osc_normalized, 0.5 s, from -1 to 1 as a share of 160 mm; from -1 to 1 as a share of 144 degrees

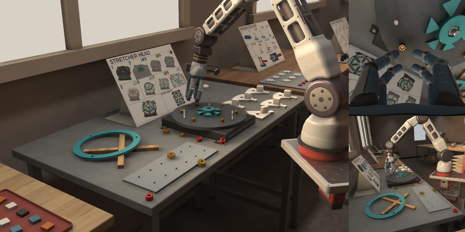R 671 -420 95, 21 2 -98, 7 100 3, 28, tips 18 -23 147, 18 21 147, -18 19 147, -18 -19 146. Base. Camera 954 1147 584, -12 -93 -34, -99 14 -2

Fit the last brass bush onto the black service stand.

[0.321, 0.614, 0.102, -0.008, 0.031, 0.112, 0.60, 0.000, 0.000, 0.000, 0.000, 0.000, -0.004, 0.000, 0.009, -0.002, 0.000, -0.010, 0.001, 0.000, 0.000, 0.000]
